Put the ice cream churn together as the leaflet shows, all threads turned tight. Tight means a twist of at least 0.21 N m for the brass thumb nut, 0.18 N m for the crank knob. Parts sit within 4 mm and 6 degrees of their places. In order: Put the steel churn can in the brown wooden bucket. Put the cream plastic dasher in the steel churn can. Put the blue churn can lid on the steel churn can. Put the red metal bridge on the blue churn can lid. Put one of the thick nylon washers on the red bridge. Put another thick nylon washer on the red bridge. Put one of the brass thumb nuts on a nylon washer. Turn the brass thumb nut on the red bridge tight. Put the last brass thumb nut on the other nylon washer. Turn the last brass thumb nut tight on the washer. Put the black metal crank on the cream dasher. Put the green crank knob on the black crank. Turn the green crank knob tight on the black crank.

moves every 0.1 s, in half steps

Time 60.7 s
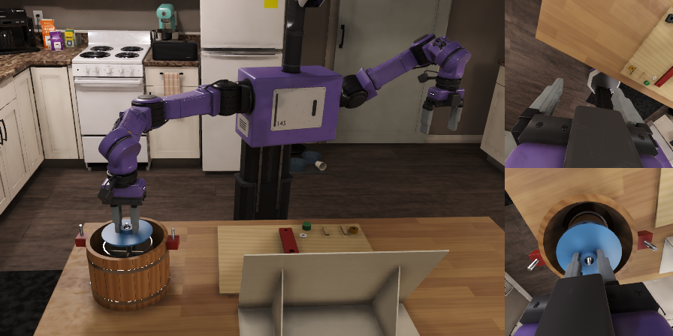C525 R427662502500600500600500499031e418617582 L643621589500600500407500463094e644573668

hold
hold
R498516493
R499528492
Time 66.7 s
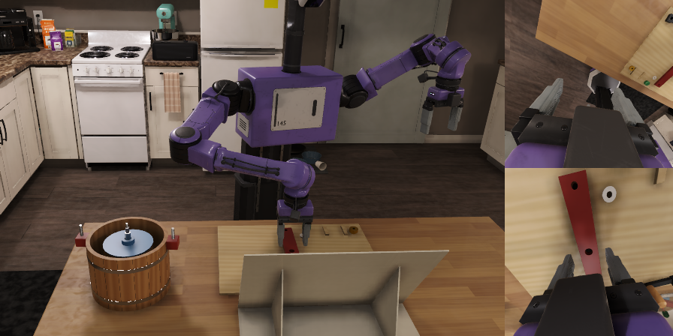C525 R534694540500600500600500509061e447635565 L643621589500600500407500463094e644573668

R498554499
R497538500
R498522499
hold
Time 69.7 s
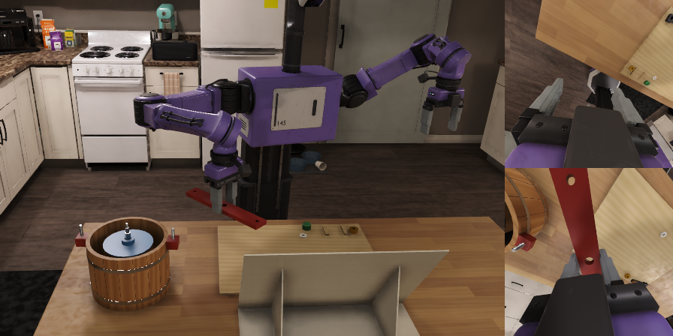C525 R483655522500600500563500578040e419614581 L643621589500600500407500463094e644573668

R353474444502446501500
R350486442502448501500
R350494442502448501500
R351500440500448500500
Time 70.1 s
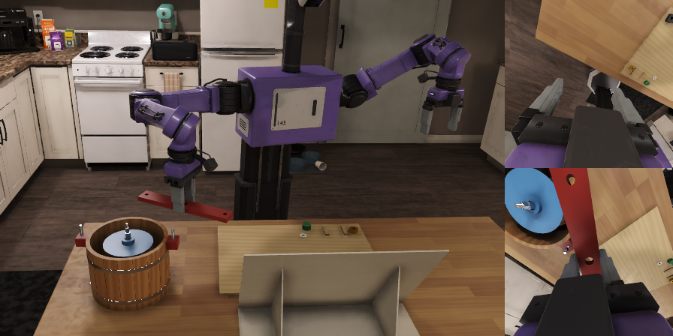C525 R458651513500600500536500593040e415612585 L643621589500600500407500463094e644573668

R352502441500450500500
R364504443500454500500e511494486
R380508448502460501500
R413514459502470501500
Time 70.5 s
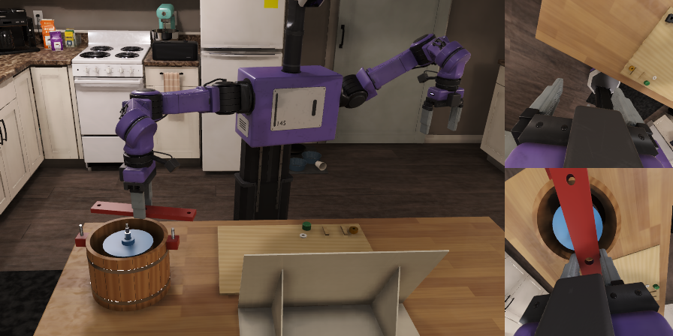C525 R435651505500600500509500600040e416612584 L643621589500600500407500463094e644573668

R442518470500480500500
R469516481
R484512488
hold
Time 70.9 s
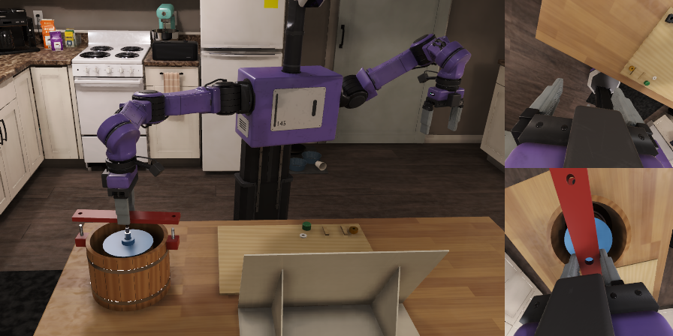C525 R427653502500600500501500600040e418612582 L643621589500600500407500463094e644573668

hold
hold
hold
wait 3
R499516492
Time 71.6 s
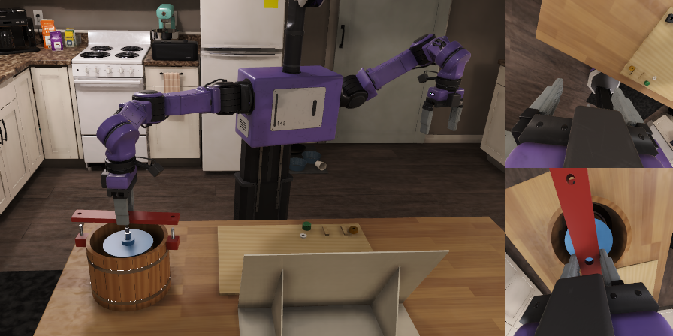C525 R427653501500600500501500600040e418612582 L643621589500600500407500463094e644573668

R499532492
R499542494
R499542494
R498530493
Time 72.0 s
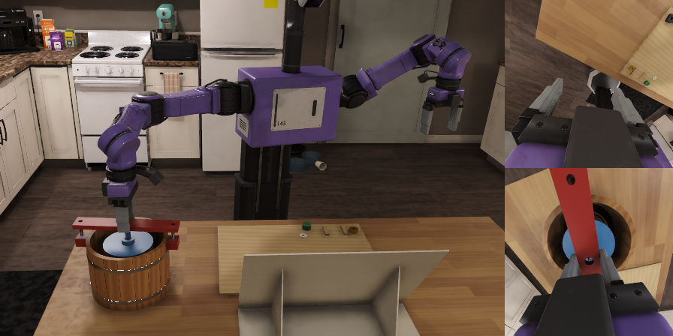C525 R427659502500600500501500600040e418614582 L643621589500600500407500463094e644573668

hold
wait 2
R501502493
hold
R501508493
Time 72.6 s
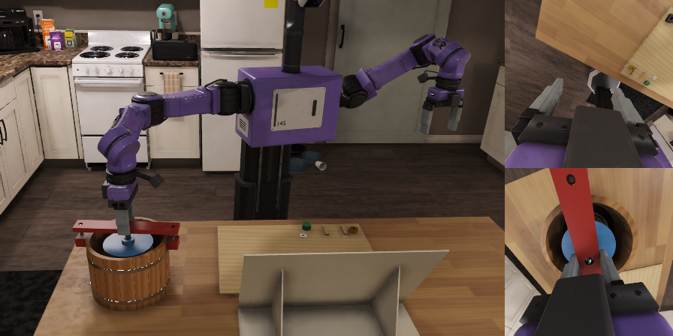C525 R427661502500600500501500600040e418614582 L643621589500600500407500463094e644573668

R502518491
R502526491
R502530491
R502528491
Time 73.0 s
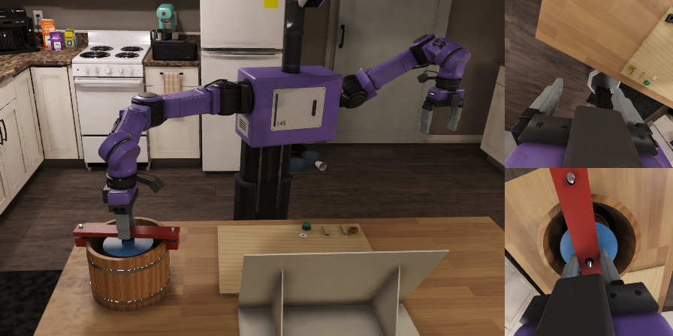C525 R427664502500600500501500600040e418615582 L643621589500600500407500463094e644573668

R502524491
R501518493
hold
hold
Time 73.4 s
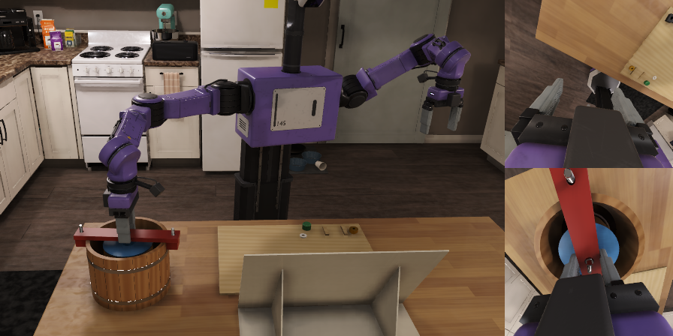C525 R427666502500600500501500600040e418616582 L643621589500600500407500463094e644573668

R502506491
hold
hold
R502508491503498500514
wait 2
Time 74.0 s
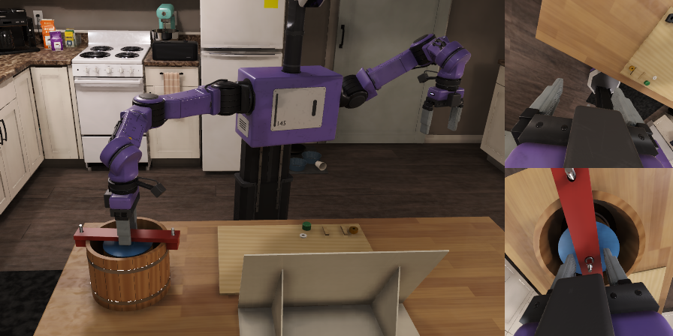C525 R427666501500600500500500600054e418616582 L643621589500600500407500463094e644573668

R498506493501500498500
R495496493
R496478492
R506450492501496498500
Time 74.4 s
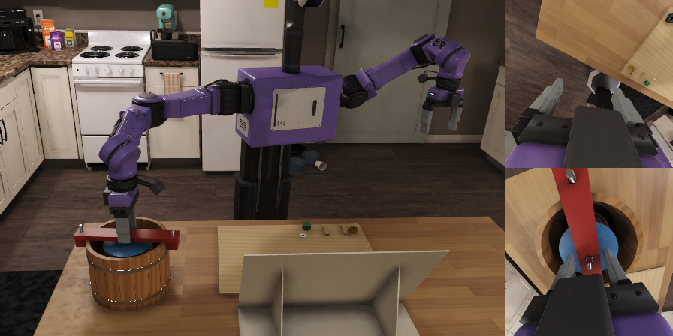C525 R427664502500600500500500600054e418615582 L643621589500600500407500463094e644573668

R522422492501492498500
R556422494500480500497
R601448496500466500500
R639482498503454500497
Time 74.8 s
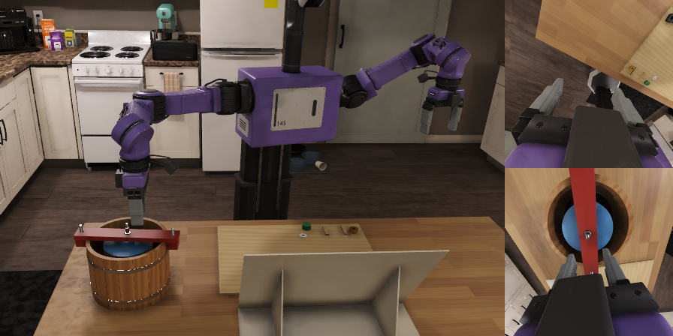C525 R438652502500600499487501599048e419612581 L643621589500600500407500463094e644573668

R659504496503448500500
R665518496501444498500e544492458
R663530497501444498500
R659544499501444498496
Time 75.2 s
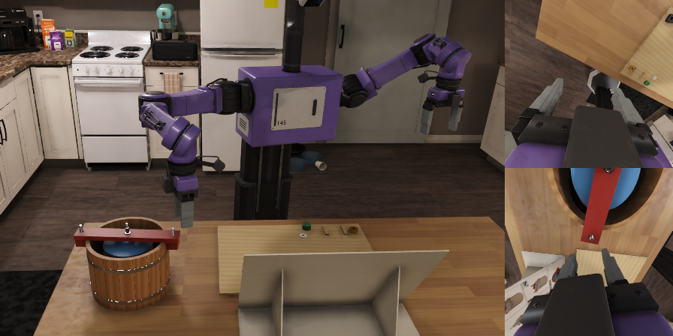C525 R466655502499600500457500590044e424612576 L643621589500600500407500463094e644573668

R655560498501446498500
R652572498501446498500
R648580497501448498500
R648584497500448497497
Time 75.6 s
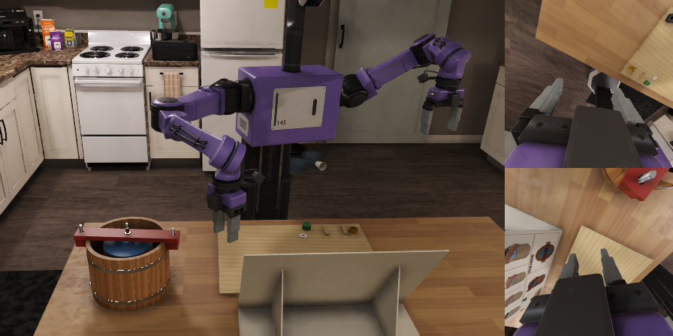C525 R491666502499600500431499572041e434614569 L643621589500600500407500463094e644573668

R645588498500448497500
R645588498500448497500e623526452
R644588499501448498500e635532459
R639584498501450498500
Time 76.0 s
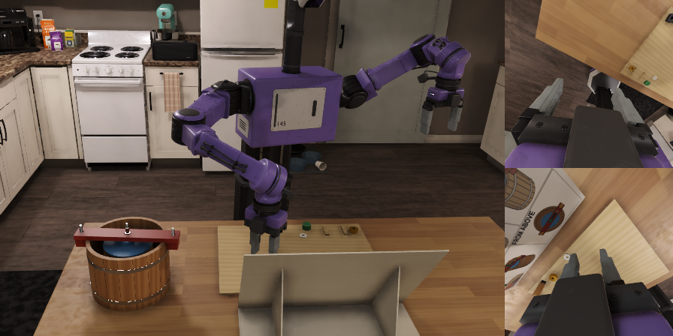C525 R515680502499600501412499548041e450619562 L643621589500600500407500463094e643574668

R628576500500454497500
R605564499500462497497
R577548500498472499500
R547532496498484499500
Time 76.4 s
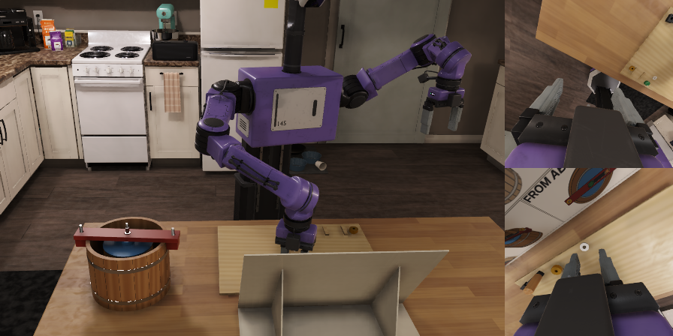C525 R533689502500600501404499528038e466624559 L643621589500600500407500463094e644573668

R521518496498492499500
hold
hold
R498504499
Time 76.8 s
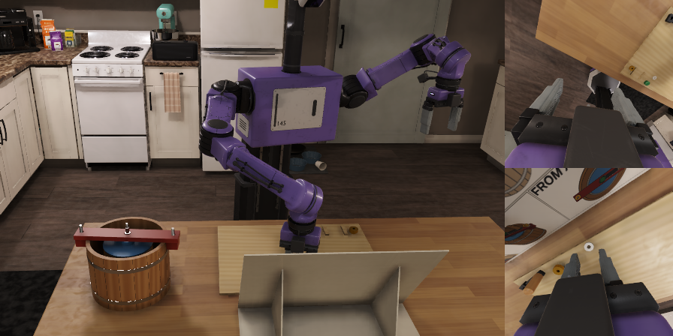C525 R535691502500600500403500526038e469625559 L643621589500600500407500463094e644573668

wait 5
R498506499
hold
hold
hold
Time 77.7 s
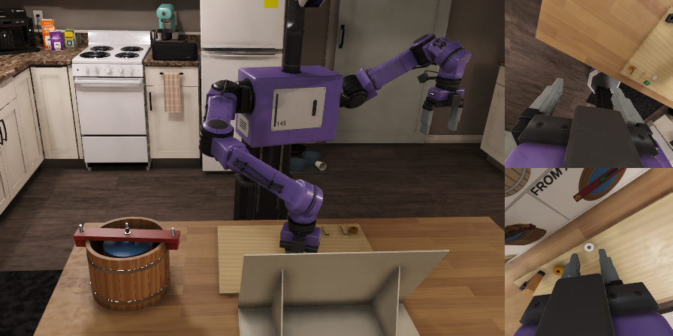C525 R535691502500600500403500526038e469626559 L643621589500600500407500463094e644573668

R498520499
R498538499
R497556500
R498560499
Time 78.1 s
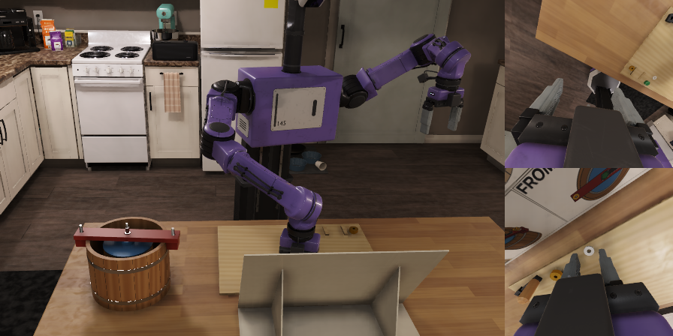C525 R535697502500600500403500526038e470628559 L643621589500600500407500463094e644573668

R500552500
R498536499
R500520500
R498510499
